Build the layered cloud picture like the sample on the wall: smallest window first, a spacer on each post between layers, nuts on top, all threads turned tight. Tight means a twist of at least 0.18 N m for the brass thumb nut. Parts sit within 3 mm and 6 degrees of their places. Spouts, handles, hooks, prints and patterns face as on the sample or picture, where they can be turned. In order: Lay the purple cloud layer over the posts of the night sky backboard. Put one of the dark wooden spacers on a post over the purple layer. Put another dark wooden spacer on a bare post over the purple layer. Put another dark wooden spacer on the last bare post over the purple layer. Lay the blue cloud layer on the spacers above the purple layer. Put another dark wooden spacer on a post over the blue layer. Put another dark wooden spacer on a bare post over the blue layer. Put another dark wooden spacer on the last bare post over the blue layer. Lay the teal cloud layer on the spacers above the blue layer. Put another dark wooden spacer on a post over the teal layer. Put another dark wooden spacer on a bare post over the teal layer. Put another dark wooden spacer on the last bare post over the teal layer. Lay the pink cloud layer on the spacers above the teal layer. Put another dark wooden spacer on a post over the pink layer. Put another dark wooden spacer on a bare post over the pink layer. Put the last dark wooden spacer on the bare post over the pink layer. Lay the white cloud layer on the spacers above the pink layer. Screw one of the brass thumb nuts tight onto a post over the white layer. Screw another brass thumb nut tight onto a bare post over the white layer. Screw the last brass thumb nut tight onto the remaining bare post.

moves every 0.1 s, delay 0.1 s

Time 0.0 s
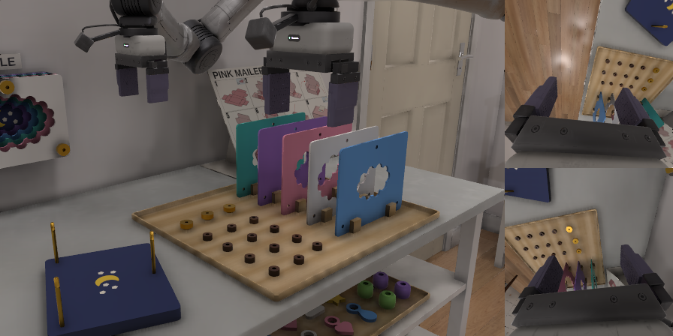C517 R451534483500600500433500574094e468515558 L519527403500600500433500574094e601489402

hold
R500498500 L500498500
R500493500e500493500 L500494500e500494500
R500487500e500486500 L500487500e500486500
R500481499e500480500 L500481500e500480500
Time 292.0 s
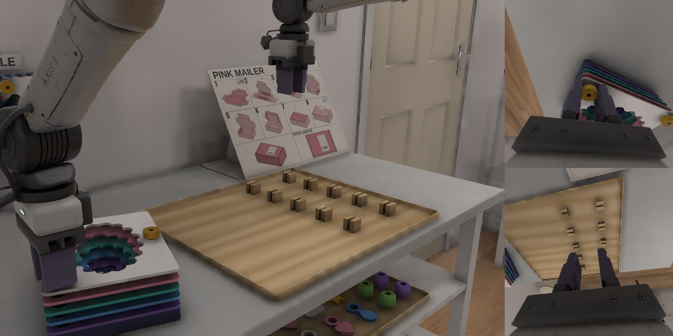C517 R524538528499600500574501568030e592467490 L442575387500600500455500589023e482468350

L499500500500555500500e450488477
L499501500500555500500
L500501501500554500500
L500501501500555500500
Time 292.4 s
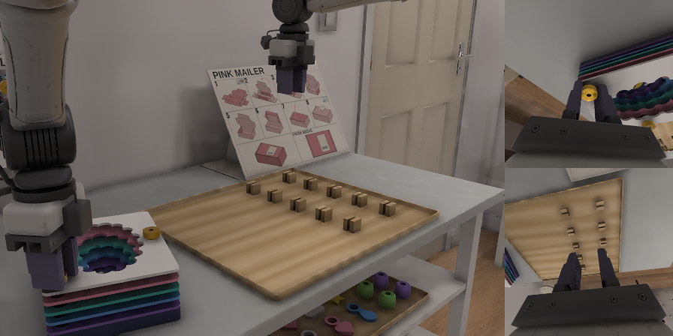C517 R524538528499600500574501568030e592467490 L442575387500600500523500597023e467464344

L500501501500555500500
L500501501500555500500
L500501501500555500500
L500501501500554500500
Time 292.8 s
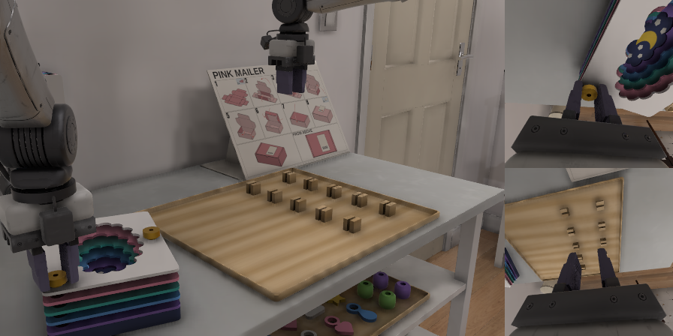C517 R524538528499600500574501568030e592467490 L442575387500600500586500551023e448462341

L500501501500554500500
L500501501500554500500
L500501501500555500500
L500501501500555500500
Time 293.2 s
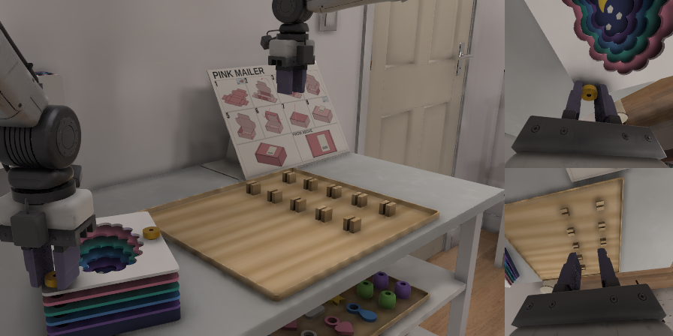C517 R524538528499600500574501568030e592467490 L441575387500600500597500475023e434460343

L500501501500555500500
L500501501500555500500
L501501501500555500500
L501501500500554500500
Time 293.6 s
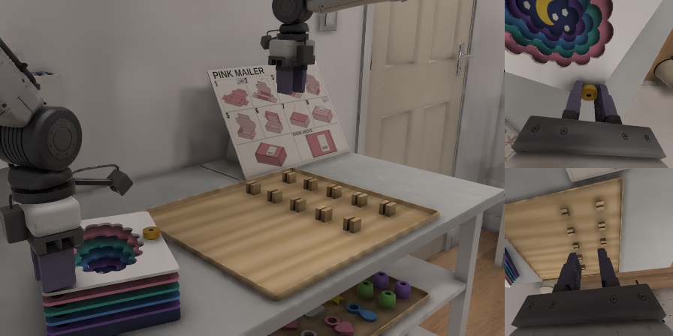C517 R524538528499600500574501568030e592467490 L441575387500600500550500413023e424460346

L501501500500554500500
L501501500500555500500
L501501500500555500500
L501501500500555500500
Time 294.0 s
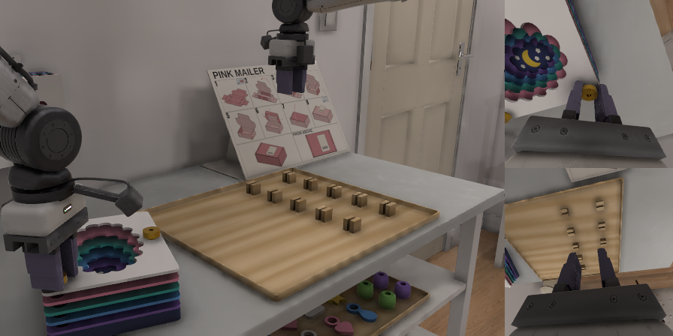C517 R524538528499600500574501568030e592467490 L441575387500600500474500404023e416460350

L501501500500554500500
L501501500500551500500
L501501500500546500500
L500501500500538500500
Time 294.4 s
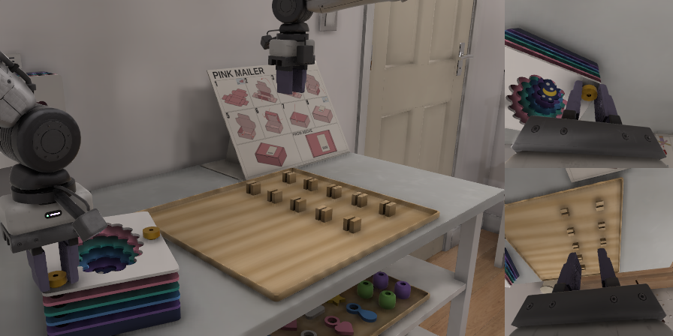C517 R524538528499600500574501568030e592467490 L441575387500600500415500447024e410461354

L500501500500530500500
L500501500500518500500
hold
hold
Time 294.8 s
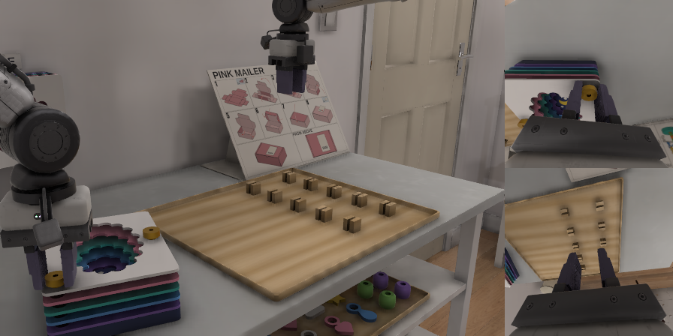C517 R524538528499600500574501568030e592467490 L441575387500600500402500480024e407461357

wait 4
L500501500500501500512
hold
L500501500500500500500
hold
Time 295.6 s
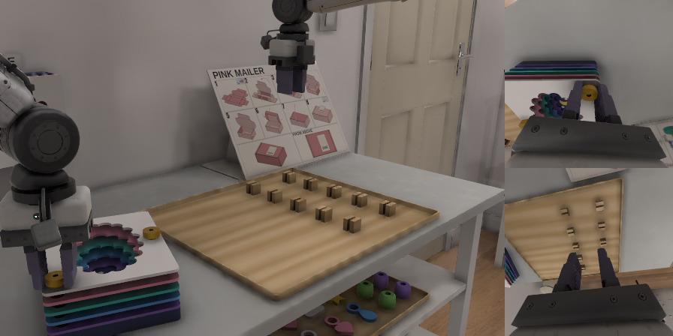C517 R524538528499600500574501568030e592467490 L441575387500600500402500481024e407461357

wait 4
L500500500500500500465
hold
hold
hold
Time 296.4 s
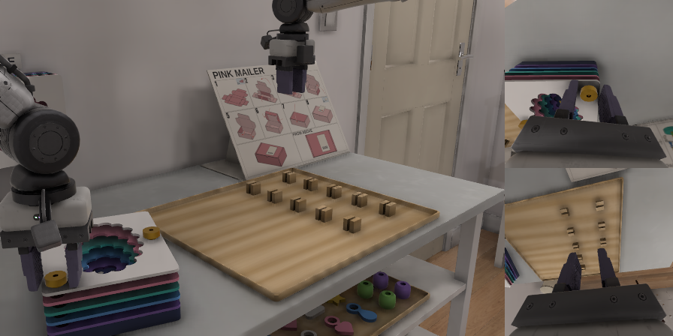C517 R524538528499600500574501568030e592467490 L441576387500600500402500480036e407461357

hold
hold
hold
hold
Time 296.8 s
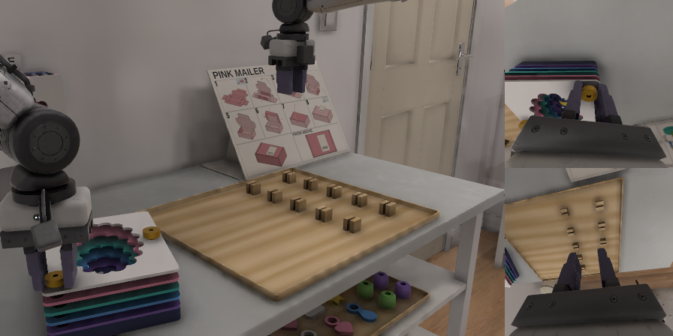C517 R524538528499600500574501568030e592467490 L442576387500600500402500480024e407461357

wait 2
L500500500500513500500
L500500500500526500500
L500500500500533500500
L500500500500534500500
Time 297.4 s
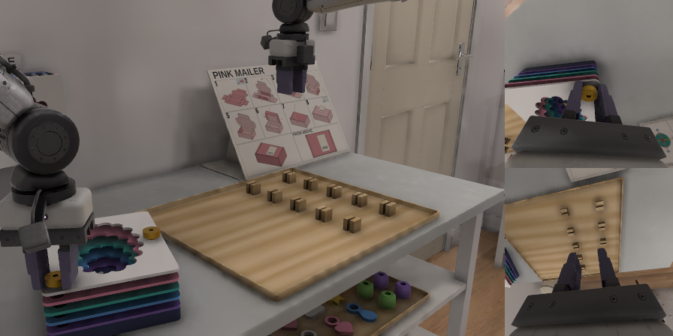C517 R524538528499600500574501568030e592467490 L441576387500600500400500497024e405462358

L500500500500533500500
L500500500500531500500
L500500500500521500500
hold
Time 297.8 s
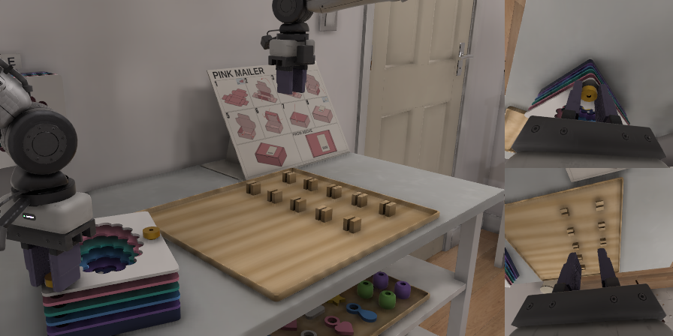C517 R524538528499600500574501568030e592467490 L441576387500600500411500545025e402462362

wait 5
L500500500500501500510
hold
hold
hold
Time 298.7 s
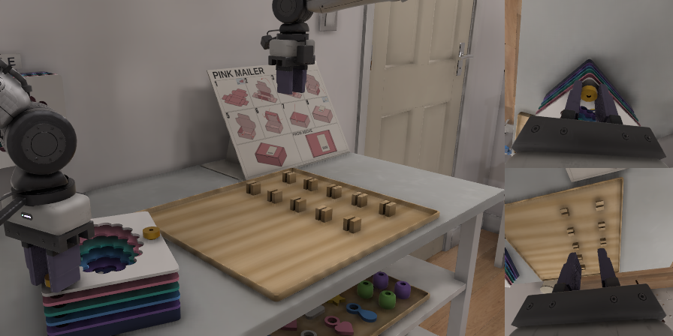C517 R524538528499600500574501568030e592467490 L441576387500600500412500548025e401462362

hold
hold
hold
hold
L500493500500494500500
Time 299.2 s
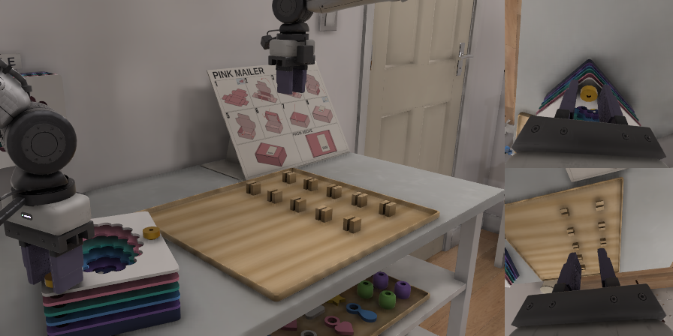C517 R524538528499600500574501568030e592467490 L441576387500600500412500548035e401462362

L501486501500486500525
L502478501500476500500
L504474503500467500500
L509470506500458500500
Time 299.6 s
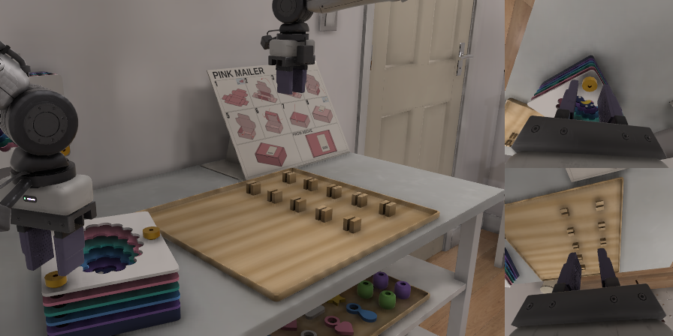C517 R524538528499600500574501568030e592467490 L442567387500600500402500518035e402457357

L514470511500452500500
L521474516500449500500
L526478520500449500500
L530480523500448500500
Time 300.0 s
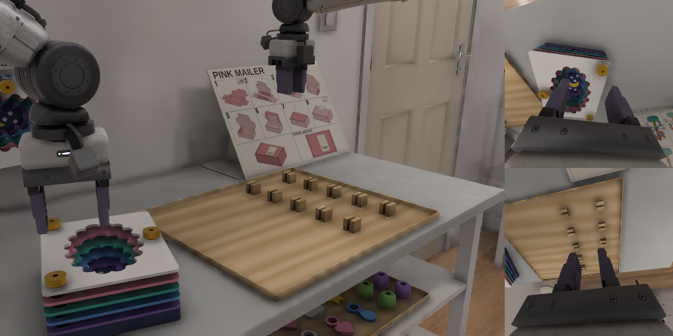C517 R524538528499600500574501568030e592467490 L450556394500600500414500449060e407455352

L531481524500448500500
L530482523500448500500
L528483521500448500500
L525484519500448500500
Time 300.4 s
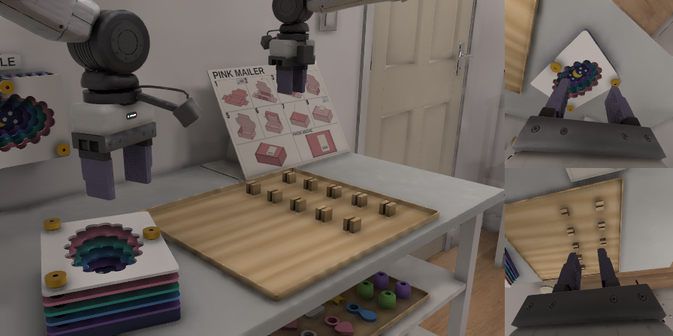C517 R524538528499600500574501568030e592467490 L463548403500600500472500404060e417460350

L522486517500451500500e524513497
L518489513500461500500e520511498
L512492510500474500500
L507496505500486500500
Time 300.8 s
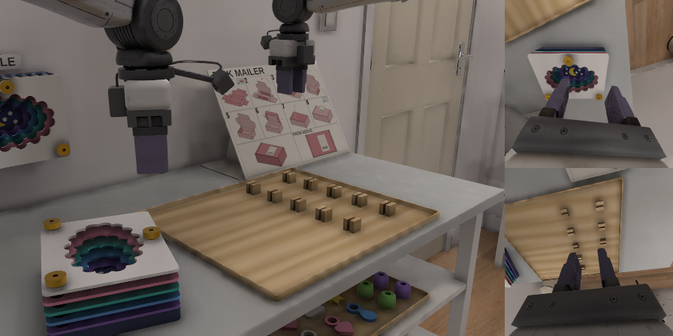C517 R524538528499600500574501568030e592468490 L470544409500600500525500403060e424464349

hold
hold
hold
hold
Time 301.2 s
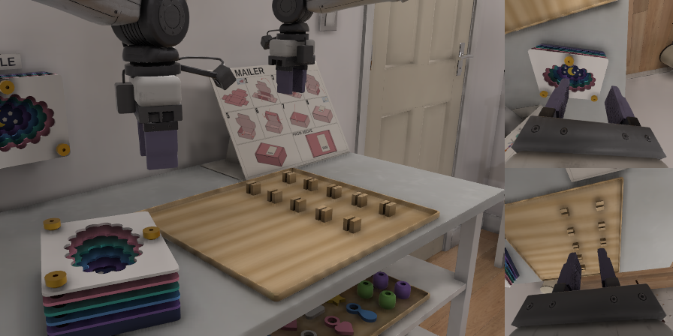C517 R524538528499600500574501568030e592468490 L471543409500600500533500405060e426465349

hold
hold
hold
hold
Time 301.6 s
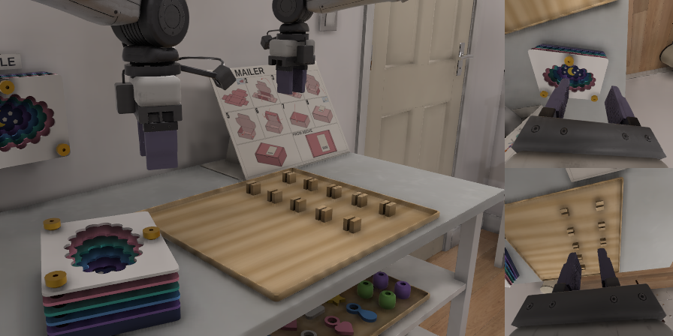C517 R524538528499600500574501568030e592468490 L471543409500600500532500405060e426465349

hold
hold
hold
hold
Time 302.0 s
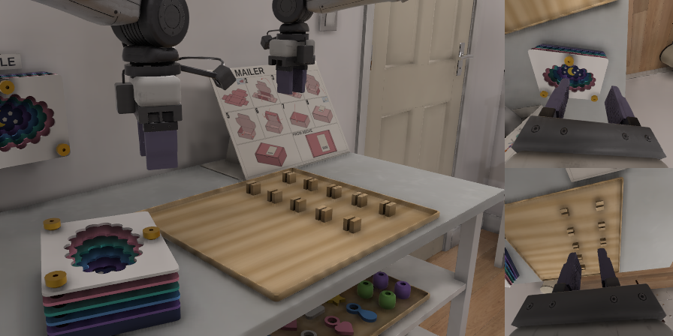C517 R524538528499600500574501568030e592468490 L471543409500600500532500405060e426465349

done
